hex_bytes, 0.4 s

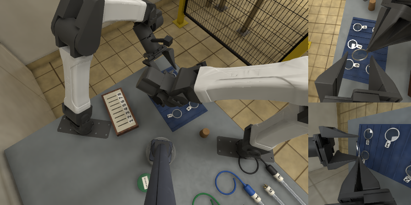R 53 514 352, -15 75 64, 66 56 -50, 1. L 55 525 386, 49 73 -49, -81 16 -56, 54. Camera 624, 0 90 43, 100 0 0

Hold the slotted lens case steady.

7F68267FE7F47F580BFFF81285B7BF7CC7C4860471
